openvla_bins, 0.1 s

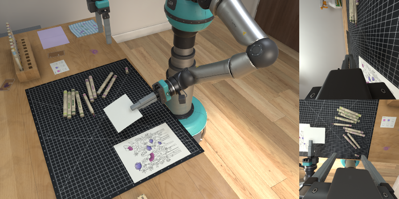R -166 -239 936, 1 72 69, -45 -61 65, 80. L -54 31 902, -85 50 -15, 22 61 76, 2. Camera 733, -1 -72 -69

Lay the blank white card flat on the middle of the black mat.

128 128 128 128 128 128 255 119 123 133 129 128 129 0
